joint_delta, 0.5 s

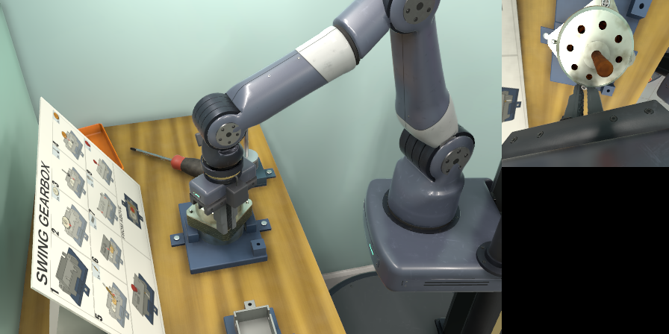R joints -24 29 82 0 70 71, 473 182 84, 0 -1 -100, -73 -68 1, 9. Torso joints 419. Base. Camera 417 885 791, 1 -77 -63, -100 0 -1

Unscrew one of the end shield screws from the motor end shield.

R500506493502502794515 B500500500
